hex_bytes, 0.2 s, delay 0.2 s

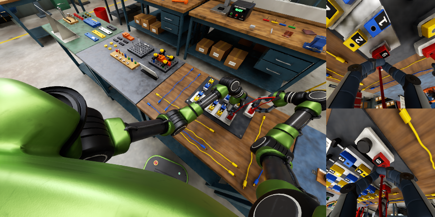R 618 615 370, -35 93 7, 21 15 -97, 4, tips 0 -12 144, 12 0 142, -12 19 147. L 451 615 335, 20 93 -30, 97 -16 17, 3, tips 0 12 144, 12 1 141, -12 -18 146. Base. Head 22 59. Camera 718, 0 86 51, 100 0 0

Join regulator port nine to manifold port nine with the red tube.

800800800800800800E3E8007F080C800826813800800800800800800800800800E4E8008118008007D3813800814809800800800800800
